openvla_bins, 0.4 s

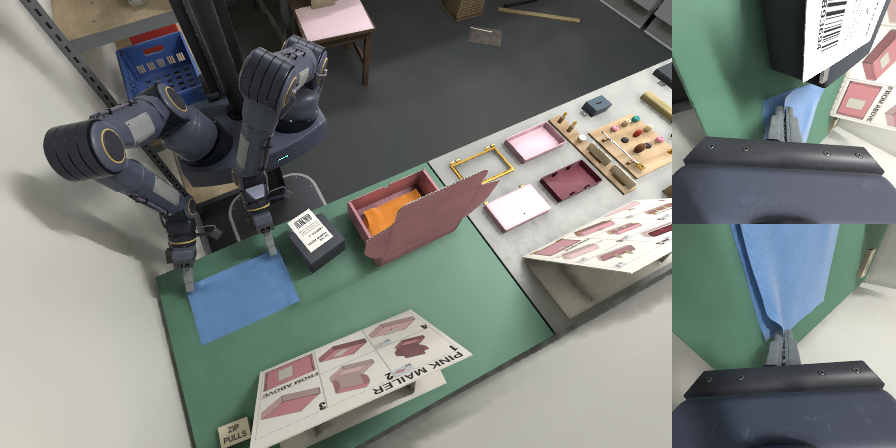R -402 172 943, 3 97 26, 29 24 -93, 2. L -183 76 982, 23 93 31, 27 24 -93, 2. Base. Camera 1754, -3 -45 -89

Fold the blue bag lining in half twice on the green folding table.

127 125 133 127 128 128 27 126 126 134 127 128 128 39 128 128 128
